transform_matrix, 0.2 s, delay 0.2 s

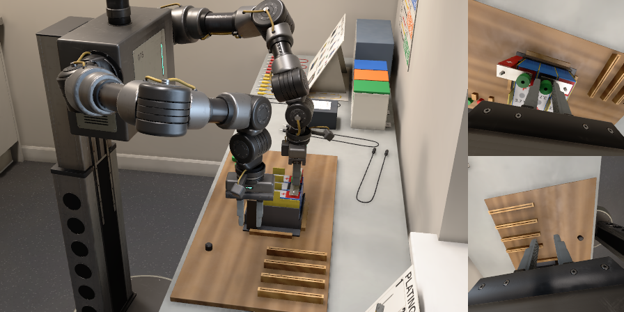R 497 -294 188, 0 0 -100, -99 -16 0, 31. L 555 3 146, 0 0 -100, 16 -99 0, 24. Base. Camera 798 -1446 1009, -25 84 -48, 96 28 -1
right matrix: 0.160 -0.987 0.001 0.497 -0.987 -0.160 -0.004 -0.294 0.004 -0.001 -1.000 0.188; gripper: 0.031
left matrix: 0.987 0.160 -0.001 0.555 0.160 -0.987 0.001 0.003 -0.001 -0.001 -1.000 0.146; gripper: 0.024
base: 0.000 0.000 0.000

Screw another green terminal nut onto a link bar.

right matrix: 0.160 -0.987 0.002 0.497 -0.987 -0.160 -0.004 -0.294 0.004 -0.001 -1.000 0.188
left matrix: 0.693 -0.721 0.005 0.554 -0.721 -0.693 -0.008 0.001 0.010 0.002 -1.000 0.145; gripper: 0.000
